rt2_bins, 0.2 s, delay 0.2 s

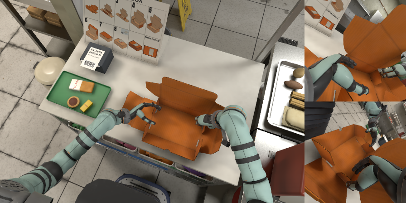R 490 -191 96, 14 -24 -96, 4 97 -23, 30, tips 12 17 104, 17 60 105, 3 61 105. L 461 18 92, 0 -99 -15, -96 -4 27, 66, tips 12 0 105, 17 -78 106, 4 -79 105. Base. Camera 182 -88 978, 35 15 -93, 36 -93 -2

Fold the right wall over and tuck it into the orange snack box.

0 99 127 131 127 136 124 159 128 128 128 128 128 128 128 128 128 128 128 128 128 128 128 35 128 128 128 128 128 128 128 128 128 128 128 128
